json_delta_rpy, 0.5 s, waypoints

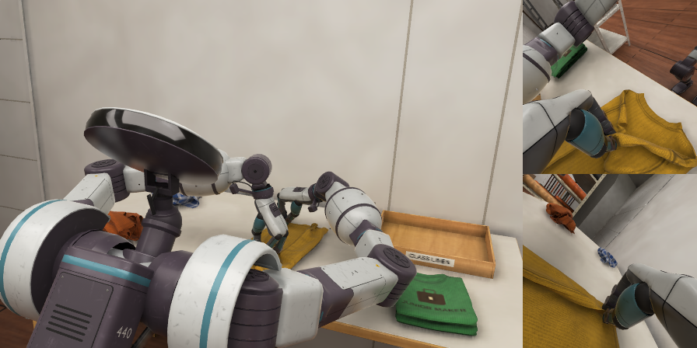R 971 42 837, 26 32 -91, 17 91 37, 0, tips 22 47 155, 30 64 155, 5 61 155. L 673 2 848, 5 34 -94, 14 93 34, 0, tips 20 -45 154, 27 -65 155, 6 -62 155. Base. Camera -501 -500 1487, 88 38 -30, 40 -91 3

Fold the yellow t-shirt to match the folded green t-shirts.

{"right": {"position": {"x": -0.3, "y": -8.8, "z": 1.5}, "rotation": {"roll": -4.9, "pitch": 1.6, "yaw": -0.7}, "grip": 0.26, "thumb": {"thumb_x": -0.4, "thumb_y": -14.5, "thumb_z": -1.6}, "index": {"index_x": -0.5, "index_y": 19.4, "index_z": 0.1}, "middle": {"middle_x": 0.7, "middle_y": 23.0, "middle_z": -0.7}}, "left": {"position": {"x": -1.2, "y": -7.3, "z": -0.6}, "rotation": {"roll": -4.0, "pitch": 0.3, "yaw": 0.0}, "grip": 0.25, "thumb": {"thumb_x": 0.7, "thumb_y": 13.4, "thumb_z": -0.6}, "index": {"index_x": 2.0, "index_y": -20.5, "index_z": -0.1}, "middle": {"middle_x": -0.1, "middle_y": -20.3, "middle_z": -0.5}}, "base": {"forward": 0.1, "left": 0.0, "turn_left": 0.0}}
